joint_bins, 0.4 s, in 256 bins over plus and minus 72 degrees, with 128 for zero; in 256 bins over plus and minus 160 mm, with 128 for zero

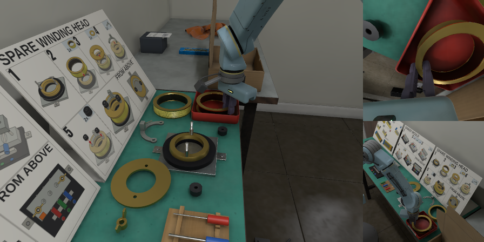R joints 58 48 -5 92 -6 46 57, 336 -493 810, 0 0 -100, 71 -71 0, 11. Torso joints 472. Camera 370 122 1171, 13 -82 -56, -99 -16 -1

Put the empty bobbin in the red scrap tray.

128 128 128 128 128 128 128 92 128
